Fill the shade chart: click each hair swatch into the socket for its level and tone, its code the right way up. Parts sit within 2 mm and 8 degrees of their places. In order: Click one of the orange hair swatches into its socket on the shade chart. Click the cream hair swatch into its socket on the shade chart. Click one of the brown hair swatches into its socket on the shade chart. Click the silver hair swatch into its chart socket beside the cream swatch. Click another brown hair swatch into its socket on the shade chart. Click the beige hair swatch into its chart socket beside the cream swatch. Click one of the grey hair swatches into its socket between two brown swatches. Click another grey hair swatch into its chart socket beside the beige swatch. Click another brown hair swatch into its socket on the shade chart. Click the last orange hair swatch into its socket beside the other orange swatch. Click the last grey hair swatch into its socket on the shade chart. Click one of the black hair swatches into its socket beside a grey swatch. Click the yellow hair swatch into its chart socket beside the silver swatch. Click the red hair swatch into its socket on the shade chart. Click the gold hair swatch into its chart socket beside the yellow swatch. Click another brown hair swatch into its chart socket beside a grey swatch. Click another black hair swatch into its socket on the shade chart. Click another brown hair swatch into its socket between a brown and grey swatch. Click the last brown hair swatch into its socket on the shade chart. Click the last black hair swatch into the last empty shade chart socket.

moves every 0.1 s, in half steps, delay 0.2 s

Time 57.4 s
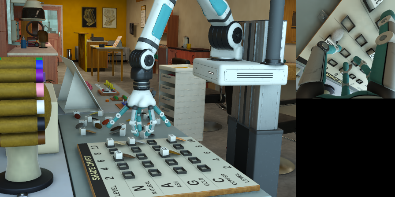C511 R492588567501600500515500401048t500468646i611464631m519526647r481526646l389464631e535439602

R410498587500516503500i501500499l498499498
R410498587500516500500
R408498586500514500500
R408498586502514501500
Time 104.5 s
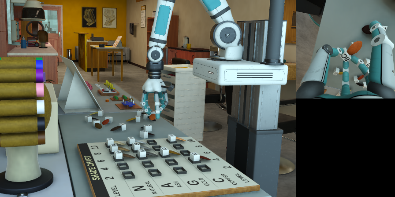C511 R510588636500600501400500501028t500479645i590471645m513518646r487519646l408470644e538427638

R512500393497418500500
R519500393497418500500
R526500394498420499500t500524485l502501501
R532498396500420500500
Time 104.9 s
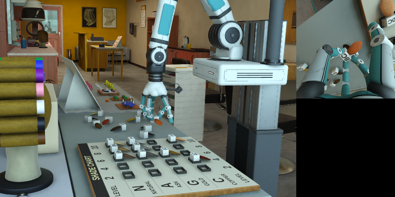C511 R512588613500600500417500444028t500479645i589471645m513518646r487519646l409471645e540428624

R537498397497418500500
R544500397497418500500
R549502401498420499500
R552504404498422499500
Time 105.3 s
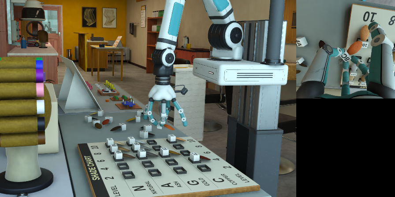C511 R519588591499600501463500407028t500479646i589471645m513518646r487519646l410471645e545429611

R551508411498426499500
R543516427498440499500
R533522444498456499500
R520522467498474499500
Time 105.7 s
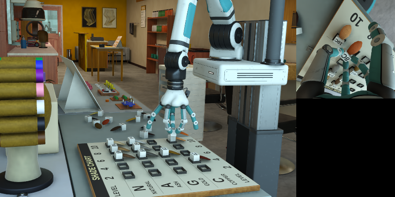C511 R530590571499600501515501401028t500479646i589471645m513518646r487519646l410471645e551431599

R510518487498486499500
R504510498
R502504501
hold
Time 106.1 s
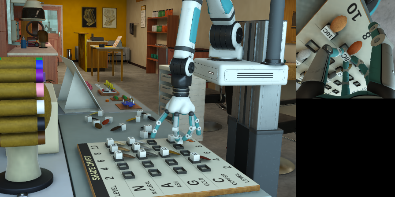C511 R532594567500600501529500404028t500479646i589471645m513518646r487519646l410471645e551435594

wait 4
R500498503
hold
hold
R502502504
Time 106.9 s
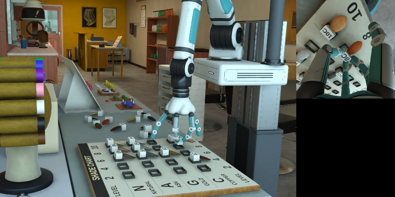C511 R532594567500600500528500404028t500479646i589471645m513518646r487519646l410471645e551435594

R502506504
R502510504
R500512503
R500514503
R500514503
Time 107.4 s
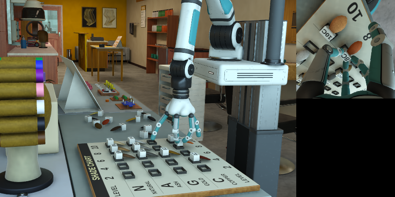C511 R532596567500600500528500404028t500479646i589471645m513518646r487519646l410471645e550436592

R502514501499502502500
R502516501
R502522501500500500500m486479485r513480487
R502526501t500527482m485480486r514480486
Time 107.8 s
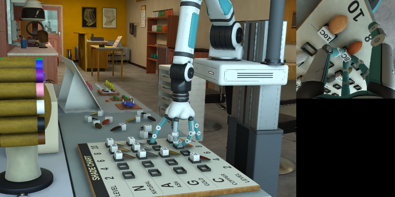C511 R532598567500600500528500404028t500479645i589471645m513518645r487518645l410471645e549438591

R500526503t500528481m484479485r515479485
Rt500529481m484479485
R502518504t500529481r515479485
R502508504
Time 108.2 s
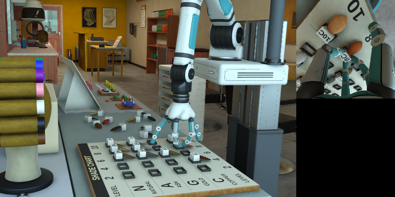C511 R532599567500600500528500404027t500479645i589471645m513518645r487518645l410471645e549439590

R500502503
R500496503
R502494504
hold
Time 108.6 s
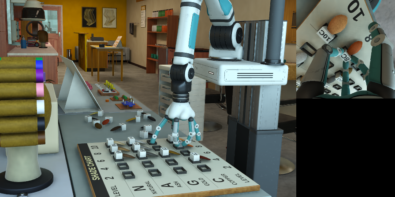C511 R532598567500600500528500404027t500479645i589471645m513518645r487518645l410471645e549438591

hold
Rt500516492m492488493r508488493
R502498501t500499500m500499500r500499500
Rm500501500r500501500
R500496503
R500492503t500500499m500501499r500500499
